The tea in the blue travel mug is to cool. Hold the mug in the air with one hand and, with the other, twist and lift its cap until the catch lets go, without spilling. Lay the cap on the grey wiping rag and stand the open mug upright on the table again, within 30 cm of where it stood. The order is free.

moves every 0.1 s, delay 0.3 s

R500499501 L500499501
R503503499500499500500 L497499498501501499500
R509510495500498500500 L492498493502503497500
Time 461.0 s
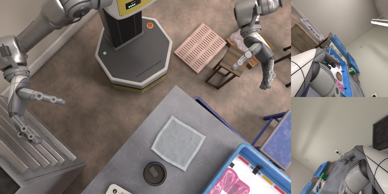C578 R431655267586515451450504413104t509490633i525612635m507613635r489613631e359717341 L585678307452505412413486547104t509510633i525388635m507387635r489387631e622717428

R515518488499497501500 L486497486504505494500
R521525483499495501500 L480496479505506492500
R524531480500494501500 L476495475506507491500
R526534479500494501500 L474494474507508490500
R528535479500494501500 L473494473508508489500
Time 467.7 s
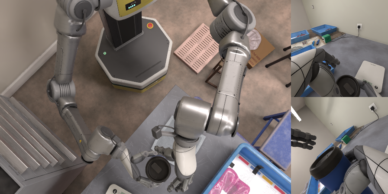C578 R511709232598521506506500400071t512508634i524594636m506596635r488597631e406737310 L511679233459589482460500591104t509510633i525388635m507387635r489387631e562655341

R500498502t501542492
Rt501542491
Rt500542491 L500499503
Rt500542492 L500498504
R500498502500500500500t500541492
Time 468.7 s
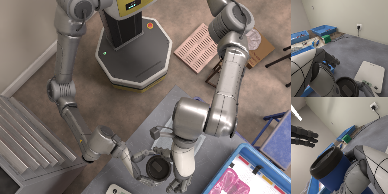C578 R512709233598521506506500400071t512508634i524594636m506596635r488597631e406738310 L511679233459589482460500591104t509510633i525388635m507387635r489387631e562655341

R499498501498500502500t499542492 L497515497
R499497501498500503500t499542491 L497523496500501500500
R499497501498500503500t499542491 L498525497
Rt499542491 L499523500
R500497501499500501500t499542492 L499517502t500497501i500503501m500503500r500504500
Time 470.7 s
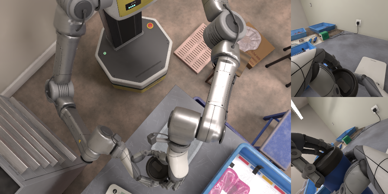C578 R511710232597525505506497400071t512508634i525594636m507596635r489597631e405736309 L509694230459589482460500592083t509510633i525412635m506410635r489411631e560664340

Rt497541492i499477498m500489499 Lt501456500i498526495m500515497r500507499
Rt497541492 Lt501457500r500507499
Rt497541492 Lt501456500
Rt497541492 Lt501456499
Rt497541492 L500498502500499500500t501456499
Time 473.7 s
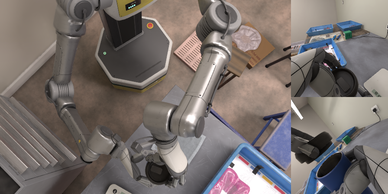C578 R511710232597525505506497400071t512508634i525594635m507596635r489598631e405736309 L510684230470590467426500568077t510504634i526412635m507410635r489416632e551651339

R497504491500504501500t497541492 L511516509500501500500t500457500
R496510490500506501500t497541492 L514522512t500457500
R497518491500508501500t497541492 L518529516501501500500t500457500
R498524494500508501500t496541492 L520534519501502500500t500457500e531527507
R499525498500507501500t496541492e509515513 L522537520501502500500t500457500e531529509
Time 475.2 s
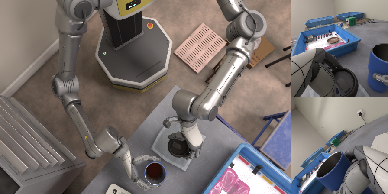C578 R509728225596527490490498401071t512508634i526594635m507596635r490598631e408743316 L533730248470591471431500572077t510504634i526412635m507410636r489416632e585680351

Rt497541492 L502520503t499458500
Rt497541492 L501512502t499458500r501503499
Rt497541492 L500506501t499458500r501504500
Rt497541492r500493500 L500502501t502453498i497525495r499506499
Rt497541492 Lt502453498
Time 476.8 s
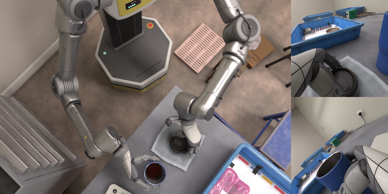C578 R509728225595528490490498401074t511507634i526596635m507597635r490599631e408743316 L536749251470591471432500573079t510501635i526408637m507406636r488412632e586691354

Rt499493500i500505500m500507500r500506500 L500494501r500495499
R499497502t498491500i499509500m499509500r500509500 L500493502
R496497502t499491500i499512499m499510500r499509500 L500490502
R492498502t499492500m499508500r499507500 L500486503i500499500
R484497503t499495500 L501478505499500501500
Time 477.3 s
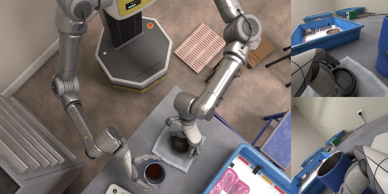C578 R509728225595528490490498401082t511503634i526600636m508602635r490603631e408743316 L536747251470591471432500573103t509509633i525389635m507389635r489388631e586690354

R475495504i500500501 L502471508499500502500
R466492505i500498501e474493508 L503467514498500503500
R461489505m500499500e471491509 L503467519497499503500
R465488505m500498500 L504470519497499503500
R472488505r500499500 L503476517498500503500
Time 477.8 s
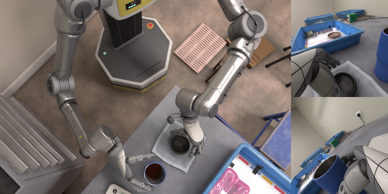C578 R502727226595528489490498401104t509492634i525613635m506613635r489613631e401742318 L536737252469590471431500573103t509508634i525390636m507389635r489389631e589685354

R479491503r500498500 L503484513499500503500
R486494502 L502489509499500502500
R493496502 L501494506
hold
hold
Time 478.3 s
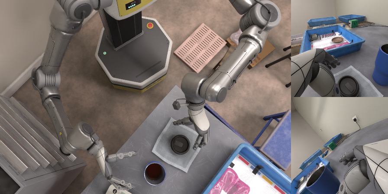C578 R485722228595528489490498401103t509492634i525610635m506611635r489612631e388737323 L537723261464587466431500572103t509508634i525390635m507389635r489389631e599680360

hold
L500499501
hold
L500499500
hold
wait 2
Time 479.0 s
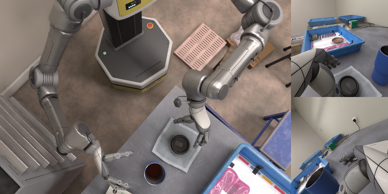C578 R483721228595528490490498401103t509492634i525610635m506611635r489611631e387736323 L538722262464587466431499572103t509508634i525390635m507389635r489389631e600679361

hold
hold
hold
hold
hold
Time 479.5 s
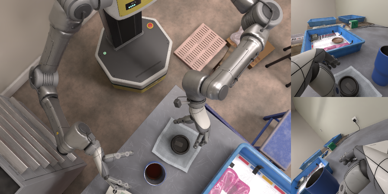C578 R483721228595528490490498401103t509492634i525610635m506611635r489611631e387736323 L538722262464587466431499572103t509508634i525390635m507389635r489389631e599679360

hold
hold
hold
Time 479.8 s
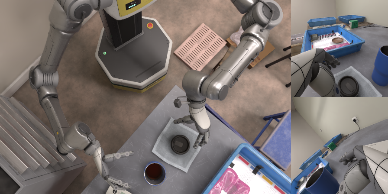C578 R483721228595528490490498401103t509492634i525610635m506611635r489611631e387736323 L538722262464587466431499572103t509508634i525390635m507389635r489389631e599679360

L500499501
done
